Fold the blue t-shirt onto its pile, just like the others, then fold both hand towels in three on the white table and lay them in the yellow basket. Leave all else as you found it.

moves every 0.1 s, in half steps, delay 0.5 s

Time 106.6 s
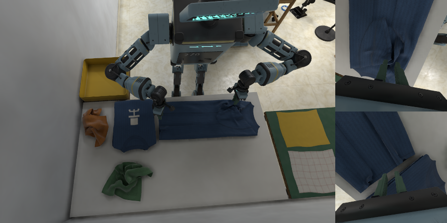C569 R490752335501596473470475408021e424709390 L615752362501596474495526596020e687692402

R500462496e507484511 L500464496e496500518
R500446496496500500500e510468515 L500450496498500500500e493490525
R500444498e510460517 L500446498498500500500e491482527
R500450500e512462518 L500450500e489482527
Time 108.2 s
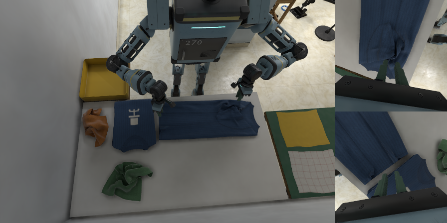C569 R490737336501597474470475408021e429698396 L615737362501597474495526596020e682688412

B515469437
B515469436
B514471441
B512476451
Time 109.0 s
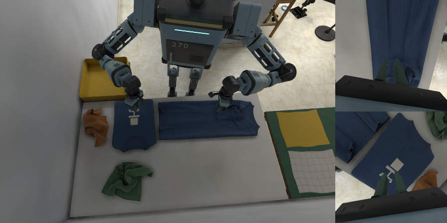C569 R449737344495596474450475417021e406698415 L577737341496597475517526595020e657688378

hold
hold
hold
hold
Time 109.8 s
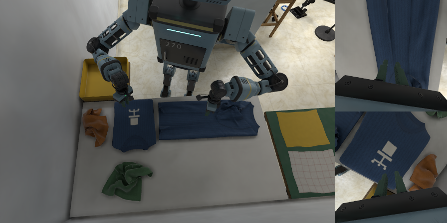C569 R435737350493596475443475422021e396698426 L562737336493597475525526593020e642688363

R563508518507522494500 L448506468507526494500
R567512519509524496500 L444508465507530494500
R567514519509524494500 L444512466507530494500
R565516517509522494500e528514468 L445514468507530494500
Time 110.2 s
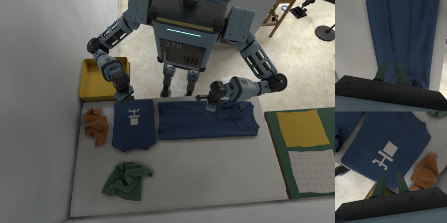C569 R438737351493597476441476423034e397698426 L561737335493597476528525593031e641689362

R561518518509522494500e519496463 L443514469507530494500
R559518517509522494500e515488462 L443518471507530494500
R557520517509524494500e516490466 L443520473507530494500
R552520516509524494500e523502473 L442520475507530494500
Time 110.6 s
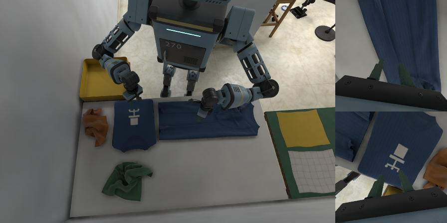C569 R453739355493598483427483434041e405705418 L548739327493598483549518585040e627692353

R550522514509522494500e524508479 L442522477507528494500
R548526513509522494500e522508479 L443524479507528494500
R545524511507524494500e523512483 L443524479505530495500
R541526512507524494500 L443526483505530495500
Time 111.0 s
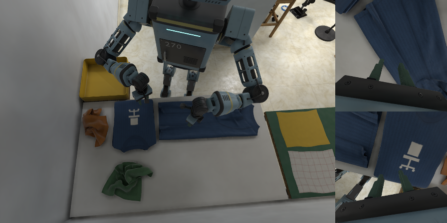C569 R464743358495599489418490444041e408705412 L538742322494599490566511574040e616693348

R539526510507522494500 L443524483505530495500
R535528509504520497500 L441528483504530497500
R532532508502518500500 L440534486500530500500
R530534508500518500500 L440538488498532500500
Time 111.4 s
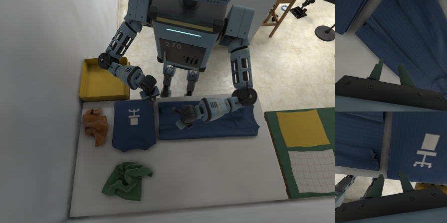C569 R475748361497600496409496459041e413705407 L525747317498600497581504559040e601693344

R528538507500518500500 L440540486498532500500
R526542505500518498500 L440544488500532500500
R522542506500518498500 L441544490500530502500
R517534505498516500500 L452538494498524502500
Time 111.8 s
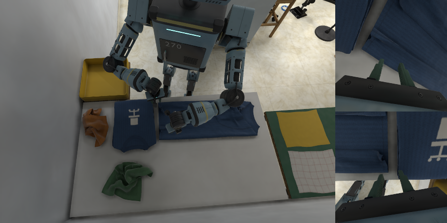C569 R483754363500600500403500474041e419710405 L513753313500600501592499539040e585693343

R513524502498512500500 L466528495498518500500
R506514501 L483514497
hold
L500502500
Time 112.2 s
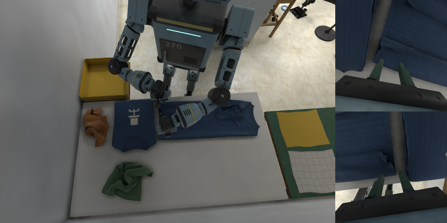C569 R489763364500600500401500488041e424716406 L500762310500600501599499516040e568694345

hold
hold
hold
R500504500 L504504499
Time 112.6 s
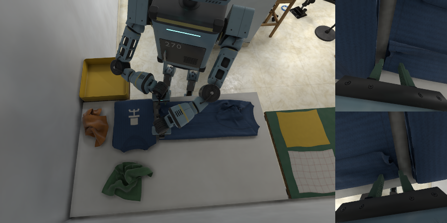C569 R491767365500600500400500495041e427719408 L494767310500600500600500505040e556694350

R500510498 L505508497
R500512498502500502500 L507512496
R500510500 L506512499
R500506500
hold
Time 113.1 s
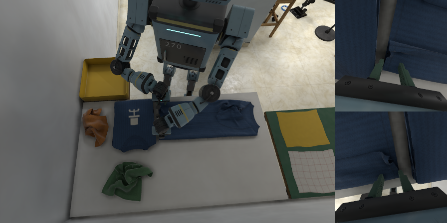C569 R491767365500600499400500495041e427719408 L494768310500600500600500505040e557694350

hold
hold
hold
R500502500 L500502500
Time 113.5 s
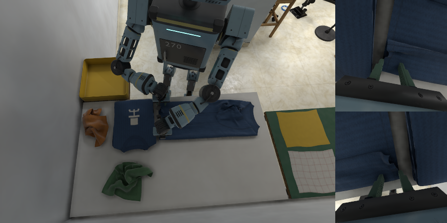C569 R491770365499600501400499495041e427719408 L495770309500600500600500506040e557695350

R500506500 L500506500
R500508500 L500508500
R500506500 L500506500
R500506500 L500506500
L500508500
R500504502
hold
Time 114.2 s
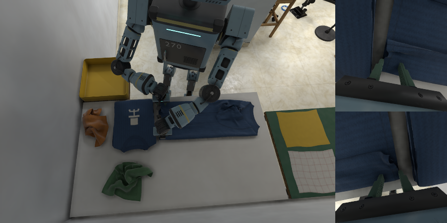C569 R490770365499600500400499495041e427719408 L495770309500600500600500506040e557695350

hold
hold
hold
R502502500500500500490 L504504499500500500490
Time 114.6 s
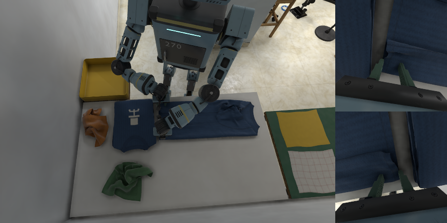C569 R490771365499600500400500495041e428720408 L495771309500600500600500505040e556695351

R506504501500500500490 L508504500500500500490
R508504500500500500490 L508504500500500500490
hold
L504506499
R500504500500500500497
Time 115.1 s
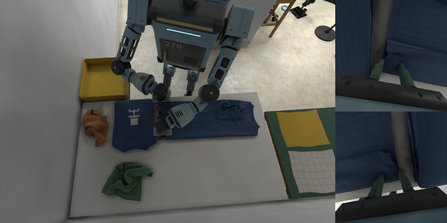C569 R491771365499600500400500495041e428720408 L495771309500600500600500505037e556695351

hold
R500504500500500500497
hold
hold
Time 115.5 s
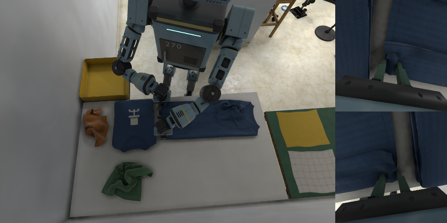C569 R492771365499600500400499495031e429720408 L496771309500600500600500505027e558696350

hold
hold
R502504500500500500490 L506504501500500500490
R506504501500500500490 L510506500500500500490
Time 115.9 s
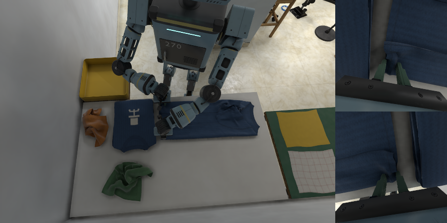C569 R492771365499600500400500495026e429720408 L496771309499600500600501505027e558696350

R508504500500500500497 L512506500500500498492
hold
hold
hold
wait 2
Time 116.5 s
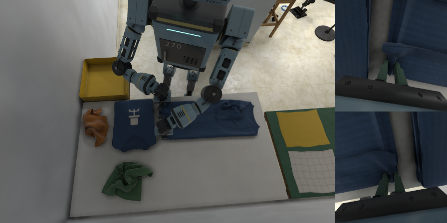C569 R493771365500600500400500495014e429720408 L497771309499600500600501505017e559696350

R502504500500500500493 L506506499502500500493
R508504500500500500493 L510506500502500500493
R510506500 L510508500500500500495
L508506500500500498495
hold
L504508499
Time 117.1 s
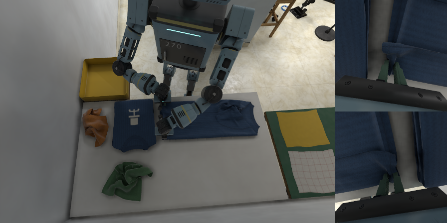C569 R493771365500600500400500495014e429720408 L497771309500600500600500505013e560696349

hold
hold
hold
hold
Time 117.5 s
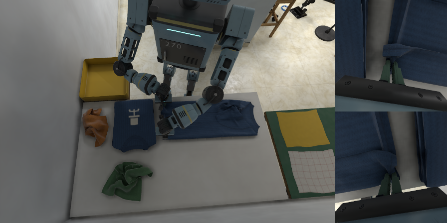C569 R494771365499600500400499495007e430721407 L498771309500600500600500505007e561696349

R504492501 L508496500500500500500
R511478502500500502500 L514482499500500502500
R516460501501500504500 L518462498501498504500
R518448500501500506500 L518446500501498506500
R518442500e508470462 L519444502501500506500
R517442503501500504500e500452449 L519444502501500504500
R513442502499500506500e497442445 L514444499499500504500
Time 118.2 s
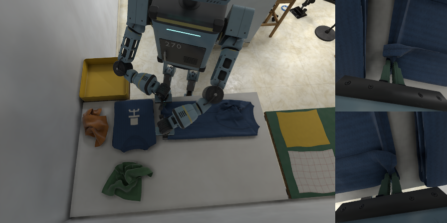C569 R494771365499600500400499495007e431721407 L499771310500600500600500505007e562696349

R509444502499500506500e499440447 L510444500501500506500
R509442502501500506500e500436449 L509442502501500506500
R506442501501500506500e502432451 L508442500501500506500
R506440501501500506500e503426454 L506442501501500506500
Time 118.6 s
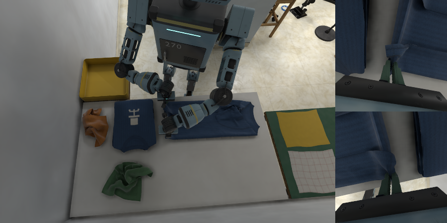C569 R498761365496600500400496495006e433718401 L503761310496600500600504505007e572693344

R506442501501500506500e503422456 L506442501501500504500
R506440501501500506500e504418460 L504440499499500504500
R504440501501500506500e505416466 L504442501499500506500
R502438500501500506500e506412470 L504438499499500506500
